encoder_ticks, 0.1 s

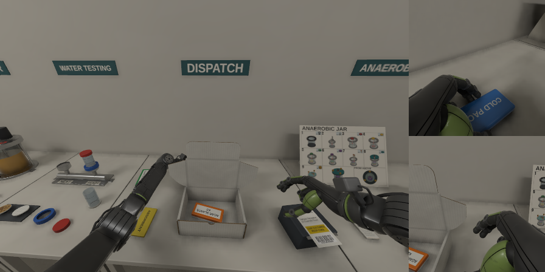R joints 79 67 -71 131 60 -52 84, 452 -127 994, 12 59 -80, 99 -2 13, 67, tips 15 6 125, 24 88 126, 7 88 125, -10 40 66, -21 39 60. L joints 51 22 -21 52 75 -63 -6, 657 178 818, -9 -65 -75, -98 21 -6, 56, tips 15 -15 124, 24 -87 126, 6 -84 125, -10 -40 61, -21 -40 56. Torso joints 342. Base. Camera 111 24 1342, 87 24 -44, 27 -96 0
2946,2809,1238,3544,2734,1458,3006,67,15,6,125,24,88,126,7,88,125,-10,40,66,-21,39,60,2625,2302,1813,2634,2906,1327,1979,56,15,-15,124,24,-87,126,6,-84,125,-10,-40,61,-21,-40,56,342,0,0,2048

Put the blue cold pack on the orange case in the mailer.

2946,2808,1238,3544,2734,1457,3006,67,15,6,125,24,87,126,7,88,125,-10,40,65,-21,39,60,2626,2303,1813,2636,2905,1324,1983,39,16,-33,121,23,-76,125,6,-74,123,-10,-40,58,-21,-41,54,342,0,0,2048
